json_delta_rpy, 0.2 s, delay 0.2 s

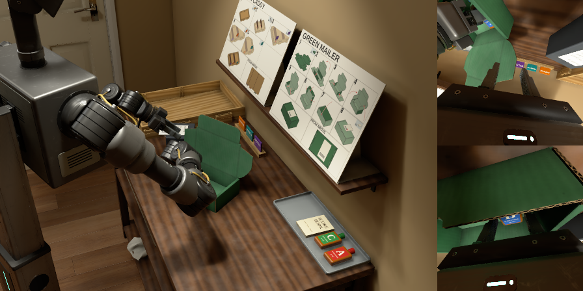R 545 -54 805, 52 8 -85, -15 99 0, 55. L 566 68 946, 58 -51 -64, 59 80 -11, 45. Base. Camera -452 -1229 1969, 57 61 -55, 72 -69 0

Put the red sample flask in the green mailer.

{"right": {"position": {"x": -1.7, "y": -16.7, "z": 32.5}, "rotation": {"roll": 0.1, "pitch": 0.0, "yaw": -0.8}}}
